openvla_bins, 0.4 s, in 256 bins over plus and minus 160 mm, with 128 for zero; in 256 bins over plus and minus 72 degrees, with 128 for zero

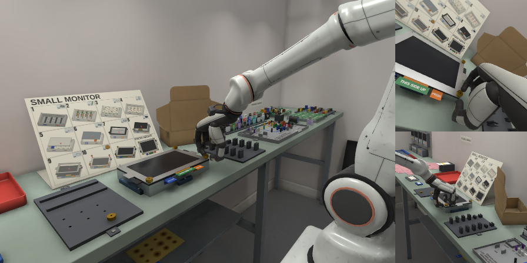R 41 96 828, 0 96 28, -59 -23 78, 14, tips 25 44 154, 24 94 158, 9 63 93, -14 59 83, -31 58 75. Base. Camera 339, -2 -97 -25

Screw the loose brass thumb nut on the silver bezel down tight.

128 128 129 128 103 122 17 128 128 128 128 126 127 128 128 128 128 128 128 128 128 128 128 128 128
